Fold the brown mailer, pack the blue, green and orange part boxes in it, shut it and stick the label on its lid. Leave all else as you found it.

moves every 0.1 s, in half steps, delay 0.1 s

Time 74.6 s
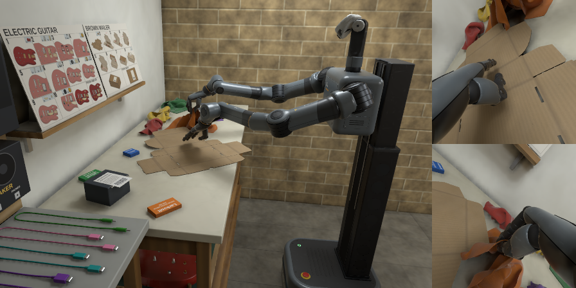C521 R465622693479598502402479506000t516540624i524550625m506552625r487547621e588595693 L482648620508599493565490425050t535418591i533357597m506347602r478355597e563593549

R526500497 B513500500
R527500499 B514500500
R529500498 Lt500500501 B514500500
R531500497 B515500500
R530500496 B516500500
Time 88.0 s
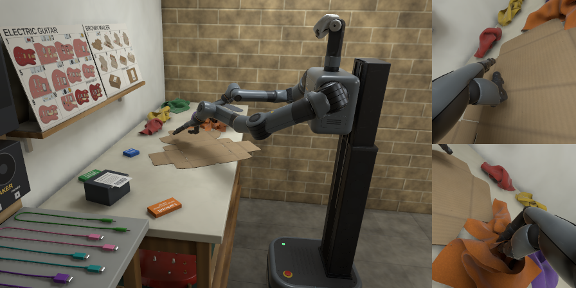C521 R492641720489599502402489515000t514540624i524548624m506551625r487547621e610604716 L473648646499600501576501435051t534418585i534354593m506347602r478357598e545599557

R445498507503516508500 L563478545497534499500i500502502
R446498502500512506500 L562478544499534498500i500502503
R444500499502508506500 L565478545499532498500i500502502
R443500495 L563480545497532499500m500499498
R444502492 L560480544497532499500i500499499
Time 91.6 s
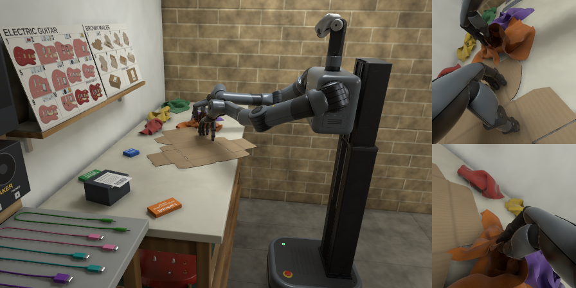C521 R471640720483598505405482526000t514540624i524548624m506551625r487547621e591606708 L491651668500600500548501412075t516501623i527411624m506408624r484410621e548595571

R478504510 L500542494t502465499i499519500m500513500
R474504511 Lt502468499i499517500m500510500
R472504512 Lt503473499i499513500m500503500
R472508512 Lt503483499i500506500m500497501
R472508512 L495544498497500499500t503489500i500502500m500496501
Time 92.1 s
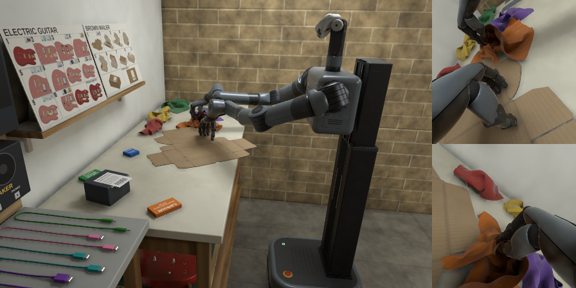C521 R466639722483598505405482526000t514540624i524548624m506551625r487547621e586605706 L492651668500600500548500412057t515492624i527418625m506419624r484411621e548595571

R471508513 Lt502493499i500500501m500495500
R471506515 Lt502496500i500498500m500495500
R472506512 Lt502497500i500497500
R472508512 Lt502498500i500496500m500497500
R473508514 Lt502499500i500495500
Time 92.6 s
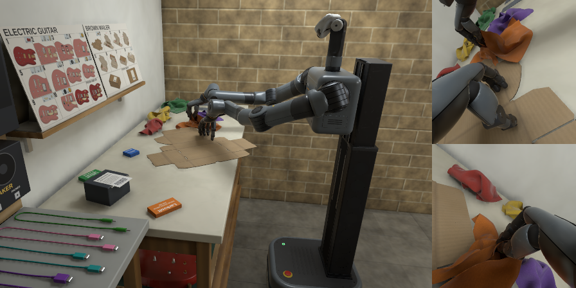C521 R460639724483598505405483526000t514540624i524548624m506551625r487547621e579602703 L492651668500600500547500412060t515493623i527418624m506414624r484411621e548595571

R473506514 Lt502500501
R472506516 Lt502500501
R471506519 Li501495501
R474506522 Lt502501500
R475504524
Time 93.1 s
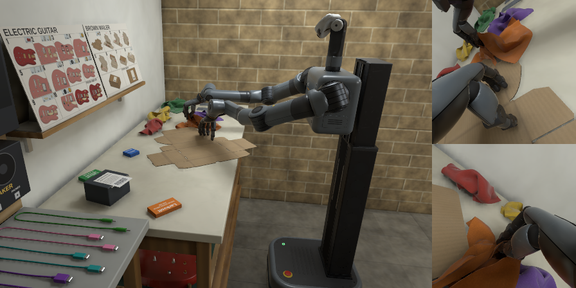C521 R455640726484599504405483526000t513540623i524548624m506553626r487547621e573599699 L491651668500600500547500412060t516492624i527417625m506413624r484411621e548595571

R475502526 Lt501502500i500495500m500498501
R476502528
R477502530
R479500531
hold
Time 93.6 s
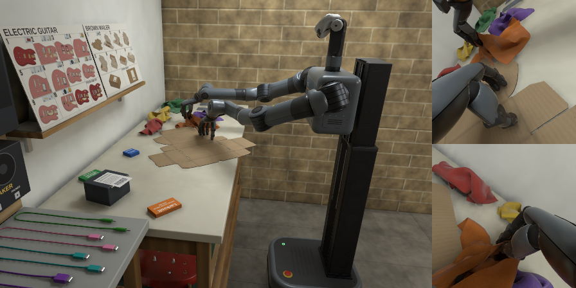C521 R451640730484599503405483526000t512540623i523547624m506553627r487547621e566594695 L491651668500600500548500412061t517489623i527412624m506410624r484411621e548595571

R489500517
hold
R491502516
R492502513
R503496497
R514488480
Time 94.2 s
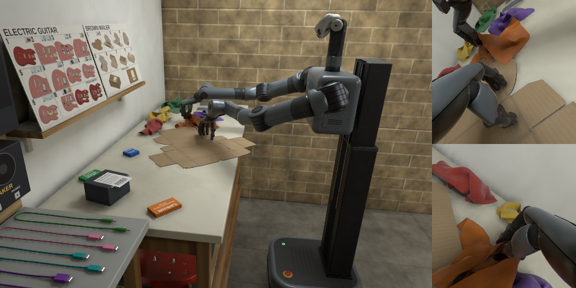C521 R452639729483599504405483526000t512540623i523547624m506553627r487547621e568596697 L491651668500600500548500412061t517488623i527412624m506410624r484411621e548595571

R521488469
R523486462 L502538493
R529468458e546512532 L501514491
R539446454 L502484493
R547438447 L502452495t500503500
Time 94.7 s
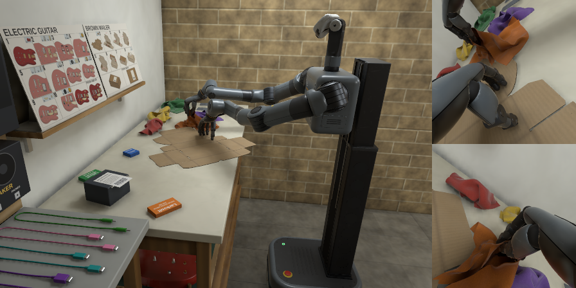C521 R460630719483598505405482526000t511541623i523547624m506553627r487547621e581601705 L491650668501600499548498412066t517493624i527412624m506411625r484411621e547595570

R546440443 L503434497t500502500i500499500
R529462462 L501456496i500499500
R510488486
R500502500 L499502503
hold
